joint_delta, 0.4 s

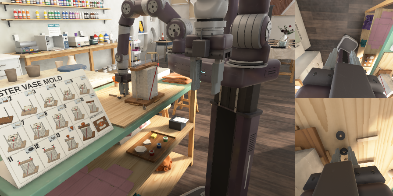R joints 62 47 30 90 2 12 -94, 234 -517 899, 1 0 -100, 49 -87 0, 25. L joints 20 -3 28 113 0 42 0, 340 288 1156, -1 -1 -100, 35 -94 0, 42. Torso joints 849. Base. Camera 700 655 1307, -45 -83 -34, -88 48 -3

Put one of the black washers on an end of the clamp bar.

R499461494525497522504496 L499500500500500500501500 B500500500
